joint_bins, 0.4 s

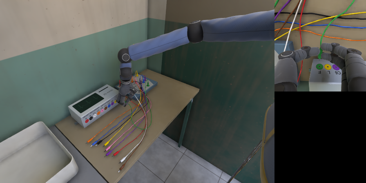R joints 73 28 -92 75 -73 -15 51, 874 -163 53, 7 0 -100, 9 100 1, 2, tips 0 -13 159, 15 10 160, -15 13 161. Torso joints 931. Base. Camera 309 452 778, 48 -64 -60, -81 -59 -2

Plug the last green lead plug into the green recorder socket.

127 126 128 122 130 129 124 0 128 127 129 128 129 129 128 129 129 128 128 128 128
